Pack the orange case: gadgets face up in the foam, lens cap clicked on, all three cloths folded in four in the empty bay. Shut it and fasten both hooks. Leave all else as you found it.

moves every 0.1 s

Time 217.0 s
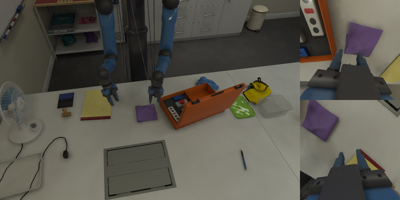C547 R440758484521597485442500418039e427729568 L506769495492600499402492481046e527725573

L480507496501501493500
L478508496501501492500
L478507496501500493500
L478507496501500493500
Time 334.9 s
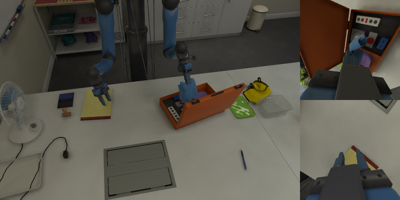C547 R428756482526595482442500419039e424728566 L563729499525585453467553578004e536729588

L528500502500499499500
L528501501
L528501501501500499500
L528501500
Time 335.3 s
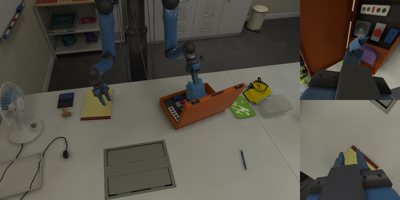C547 R428756482526595482442500419039e424728566 L576729499526585454467552579004e539729586

L528501500
L528501500
L528501499
L528501500501500500500
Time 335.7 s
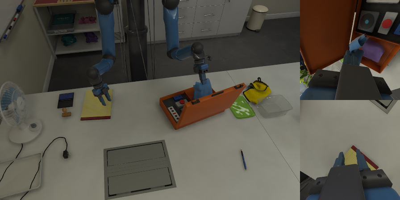C547 R428756482526595482442500419039e424728566 L588730499525585454467552579004e543728583

L528501500
L527502499
L525505497501500500500
L523509495
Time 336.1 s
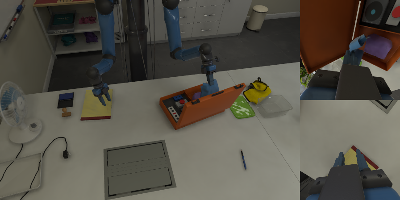C547 R428756482526595482442500419039e424728566 L599731499525586456467551580004e549726580

L519513492502499501500
L515517490503499501500
L512515490502500501500
L508511493
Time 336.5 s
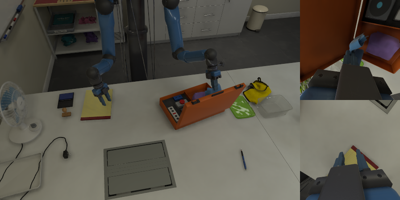C547 R428756481526595482442500419039e424728566 L607738494523588459466547581004e552724577

L504505497501500500500
hold
hold
hold
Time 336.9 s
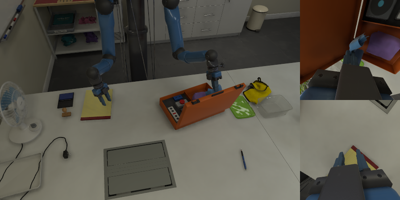C547 R428756482526595482442500419039e424728566 L607739494524588459466547581004e553724576

hold
hold
hold
hold
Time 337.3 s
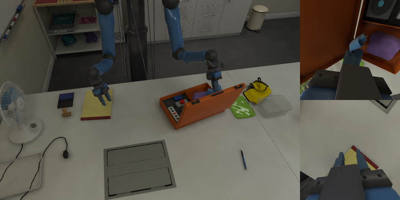C547 R428756482526595482442500419039e424728566 L607739494524588459466547581004e553724576

hold
hold
hold
hold
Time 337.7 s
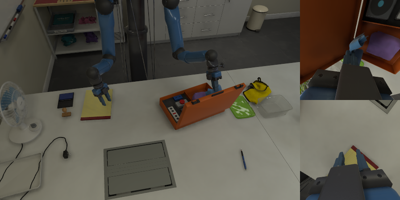C547 R428756482526595482442500419039e424728566 L607739494524588459466547581004e553724576

hold
hold
hold
hold
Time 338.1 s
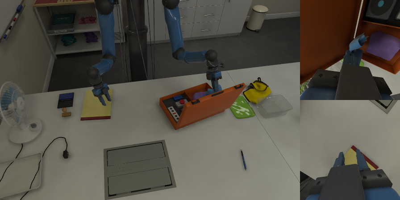C547 R428756482526595482442500419039e424728566 L607739494524588459466547581004e553724576

hold
hold
hold
L501503499
L501508498500500501500
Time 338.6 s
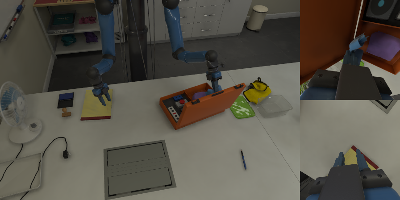C547 R428756482526595482442500419039e424728566 L607740493523588459465547582004e553724576

L502513496
L503516495501500501500
L503517494501501501500
L503517494501501501500
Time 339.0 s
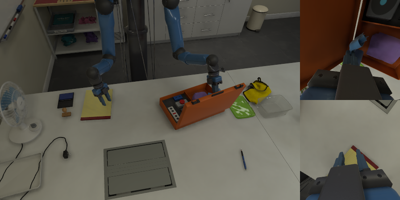C547 R428756482526595482442500419039e424728566 L609748491521589460465545582004e553724575

L503517496501500501500
L501517499501500502500
L499517503501500502500
L498517506502500502500
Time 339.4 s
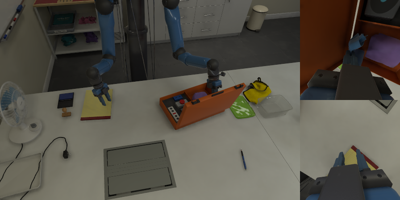C547 R428756482526595482442500419039e424728566 L609756491519591462464542583004e553724576

L497516509502500502500
L496515510502500502500
L495513513502500501500
L494511515502500501500
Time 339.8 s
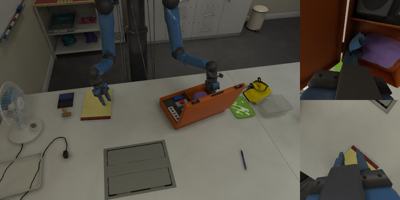C547 R428756482526595482442500419039e424728566 L607762496517592465463539584004e551725579

L493510515503501502500
L493510515503501502500
L494511515503500502500
L494512515503500502500
